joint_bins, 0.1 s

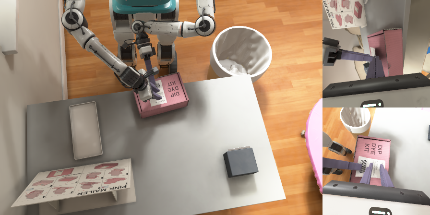R joints 77 8 -90 55 102 -67 -61, 545 53 873, -8 42 -91, 98 22 2, 27. L joints 59 8 -108 103 -2 -107 24, 481 32 865, 86 20 -47, -45 -11 -88, 0. Torso joints 401. Base. Camera 1039 26 2083, -33 3 -94, 4 100 2

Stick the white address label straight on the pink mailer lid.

128 128 128 128 128 128 128 54 128 128 128 128 128 128 128 25 128 128 128 128
